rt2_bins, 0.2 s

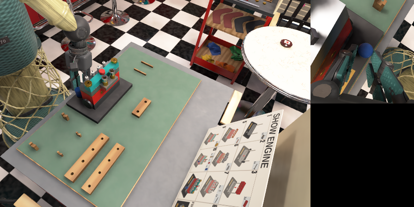R 523 133 68, 13 -22 -97, -87 -48 0, 30. Base. Camera 1085 -101 724, -36 48 -80, 71 70 10

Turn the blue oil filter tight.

0 128 128 128 128 128 128 162 128 128 128
